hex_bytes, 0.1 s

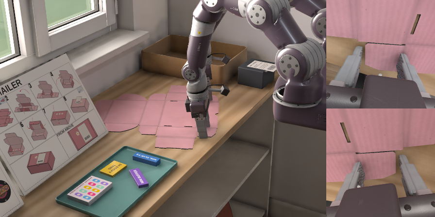R 155 860 1896, 15 99 -8, 5 7 100, 61. L 121 860 1612, 17 99 4, 19 -7 98, 60. Base. Camera 877, -1 44 90, 100 2 0

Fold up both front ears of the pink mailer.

8017EF7FE8008008005C780380E7FF8008008005ED800800800
